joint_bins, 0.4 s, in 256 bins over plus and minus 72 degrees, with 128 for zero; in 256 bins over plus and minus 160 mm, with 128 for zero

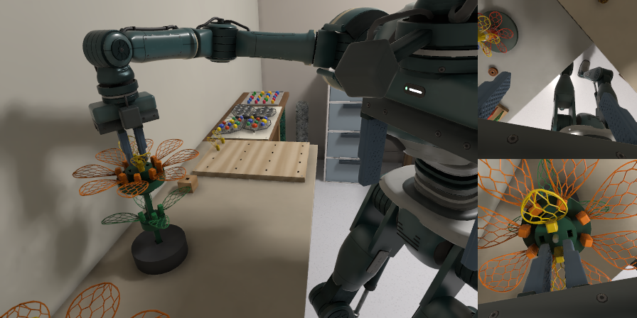R joints 98 30 -91 70 95 -96 -66, 567 -188 255, 1 -1 -100, -96 -29 0, 15. L joints -10 133 32 127 134 -77 48, 312 236 345, 0 0 -100, -1 -100 0, 110. Torso joints 435. Base. Camera 512 404 518, -23 -86 -46, -95 30 -9

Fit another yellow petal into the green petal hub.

134 128 131 125 130 119 128 36 128 128 128 128 128 128 128 255 128 128 128 128
